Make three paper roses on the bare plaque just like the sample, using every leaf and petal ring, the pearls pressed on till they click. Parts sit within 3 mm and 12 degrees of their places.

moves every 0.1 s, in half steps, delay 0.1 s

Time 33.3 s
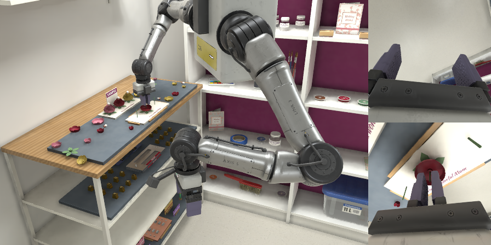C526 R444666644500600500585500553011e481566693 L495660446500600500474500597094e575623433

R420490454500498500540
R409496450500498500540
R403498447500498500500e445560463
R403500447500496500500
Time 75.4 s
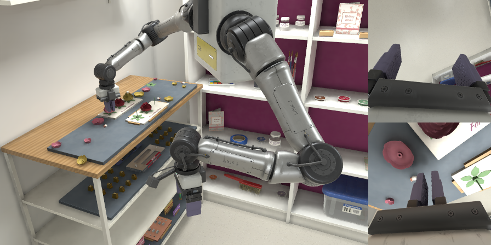C526 R402667622500600499582500558011e458593674 L495659446500600500474500597094e575623433

R428542491502496501500
R460544496
R487532500
R497514501
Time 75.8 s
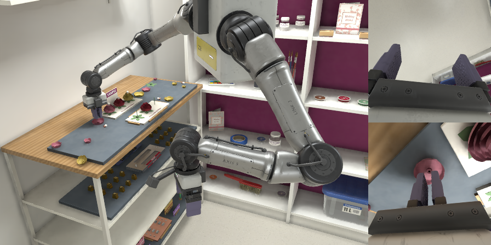C526 R391674621500600500581500559011e453599666 L495659446500600500474500597094e575623433

hold
hold
R501506503
R501514503
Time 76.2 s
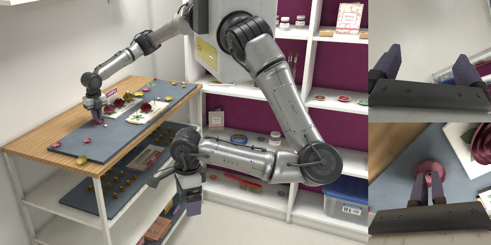C526 R391675621500600500581500559011e453599666 L495659446500600500474500597094e575623433

R500520500
R500520500500500500512
R500514500
hold
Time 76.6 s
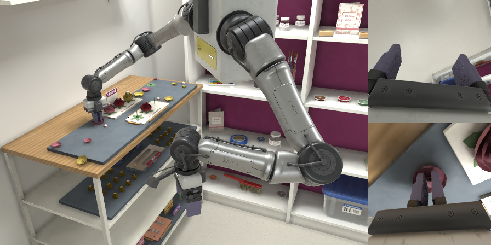C526 R391679621500600500581500559014e453601665 L495659446500600500474500597094e575623433

hold
hold
hold
hold
